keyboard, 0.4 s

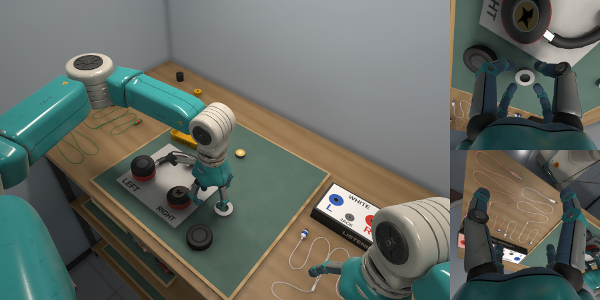R 206 481 162, 0 100 0, -57 0 82, 126, tips 0 -73 123, 72 0 123, 0 72 123, -72 0 123. L -6 594 453, 0 100 0, -60 0 80, 45, tips 0 29 123, 29 0 123, 0 -30 123, -30 0 123. Base. Camera 1458, 3 70 71, 100 -5 0

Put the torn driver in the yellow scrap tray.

L> a65 r10 w10 e1 x11 thumb 0 -3 -1 index -3 0 -1 middle 0 3 -1 ring 5 0 -1
